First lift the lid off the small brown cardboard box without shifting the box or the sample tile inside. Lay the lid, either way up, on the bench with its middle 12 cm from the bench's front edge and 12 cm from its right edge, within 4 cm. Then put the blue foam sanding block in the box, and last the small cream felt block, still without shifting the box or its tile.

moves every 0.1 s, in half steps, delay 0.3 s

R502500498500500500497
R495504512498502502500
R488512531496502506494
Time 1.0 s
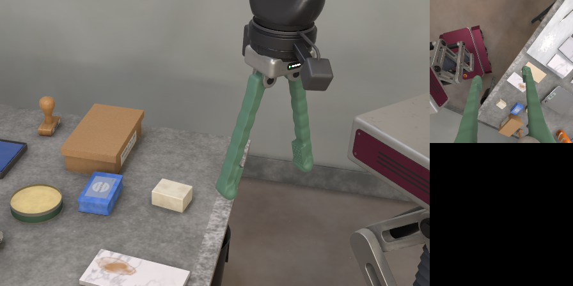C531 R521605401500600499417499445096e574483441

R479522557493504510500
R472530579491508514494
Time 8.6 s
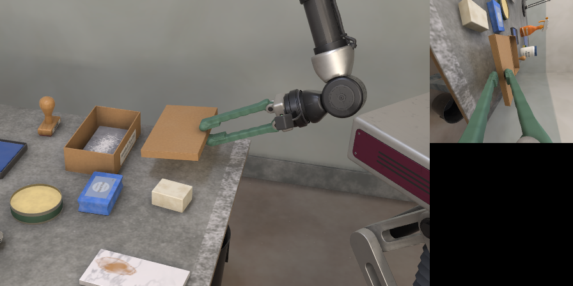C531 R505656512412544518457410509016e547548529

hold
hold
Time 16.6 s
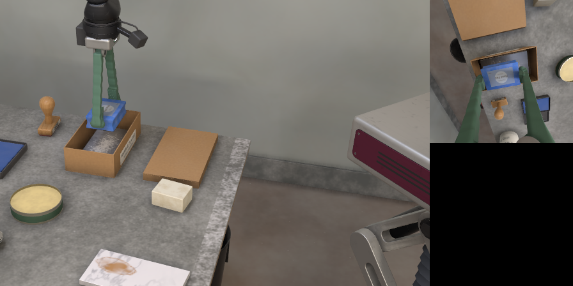C531 R456652522500600499480499402081e533542505

R500524504
R500534502
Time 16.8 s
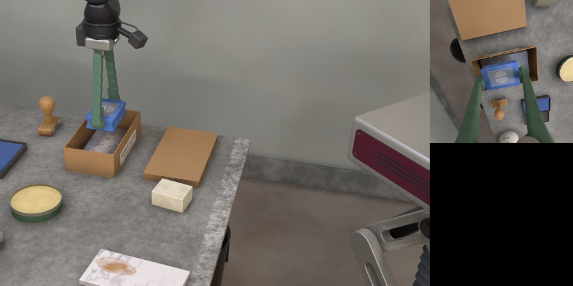C531 R456652522500600500480500402081e532542505

R502536498
R504534496
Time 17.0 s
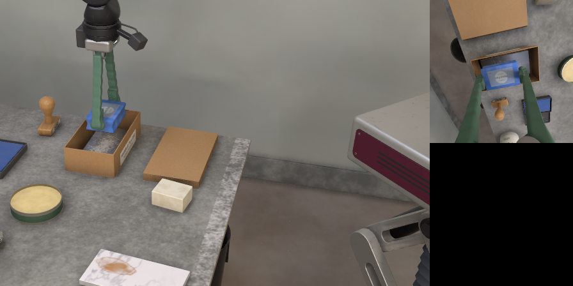C531 R455654522500600500480500402081e532543505

R504530496502500502500
R502524498
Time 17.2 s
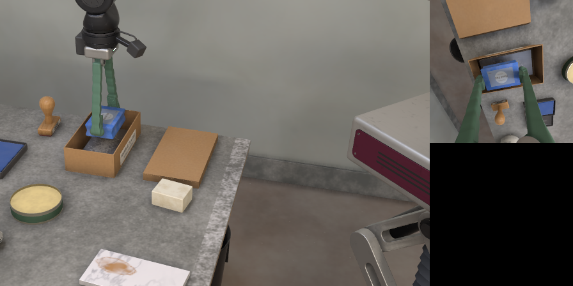C531 R455658523500600500480500402081e531546505

R504514496
R504506496
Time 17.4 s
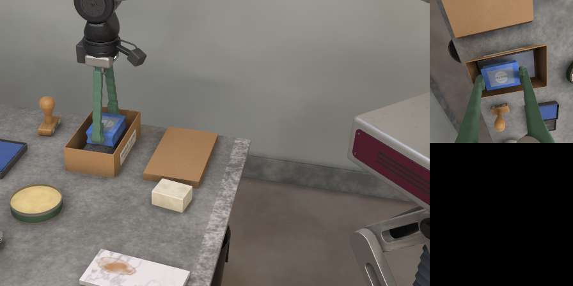C531 R455662523500600500480500402081e530549505

R504500496500500500515
hold
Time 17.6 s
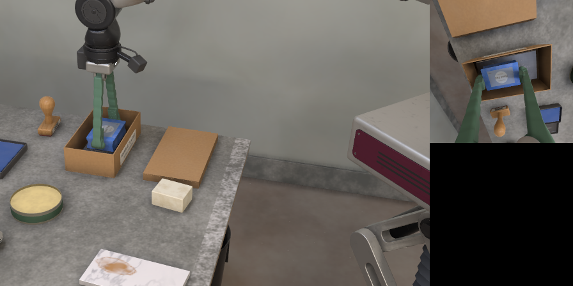C531 R455664523500600501480501402081e530551505

hold
R502498496
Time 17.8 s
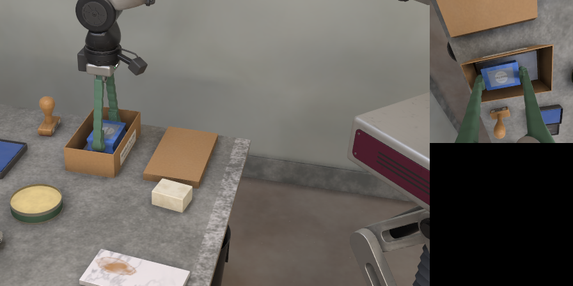C531 R455665523500600501480501402081e530551505

R502496496502500500500
R504492498514500497500
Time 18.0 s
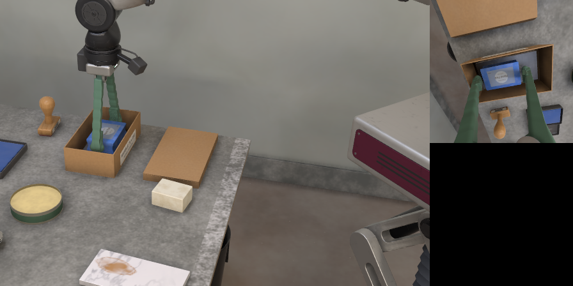C531 R455665523500600500480500402096e530551505

R504486500526500495500
R504482502532500494500
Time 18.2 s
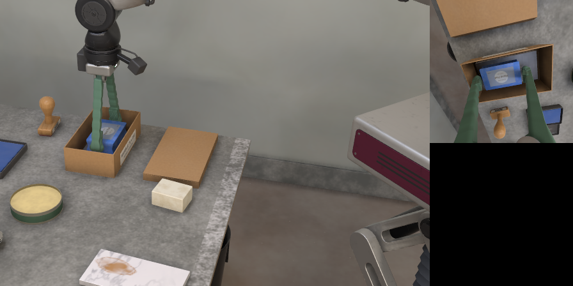C531 R455665523500600501480500402096e530551505

R506482508534500494500
R505484512530500494500
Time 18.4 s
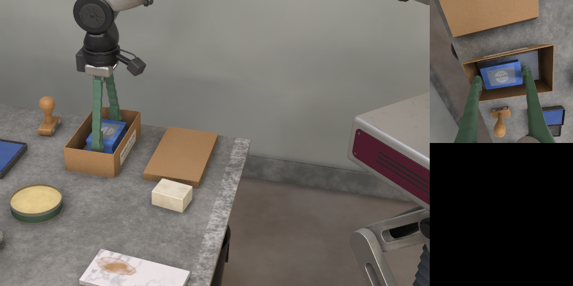C531 R455664523501600507480507402096e529551503

R505488514522500495500
R507492516512500499500
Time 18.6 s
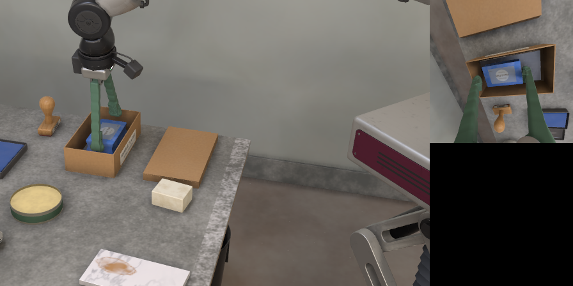C531 R455662524504598519480519404096e527548497

R507496516
R506498508502500500500
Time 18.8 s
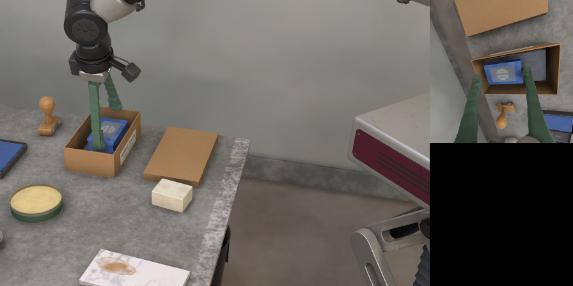C531 R455661525506596529481529406096e525548491

hold
hold
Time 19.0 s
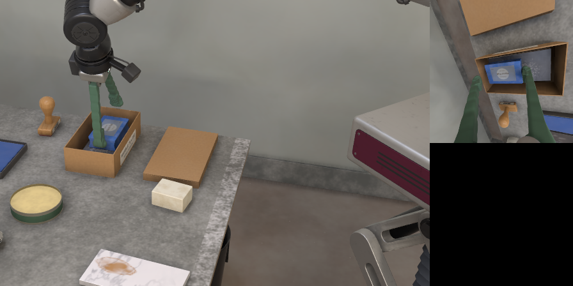C531 R456661528506595532481532407096e524548489

hold
hold
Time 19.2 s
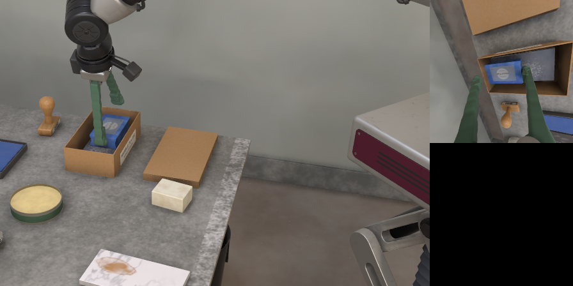C531 R456661528506594532481533407096e525548490

hold
R502486494
R503470490
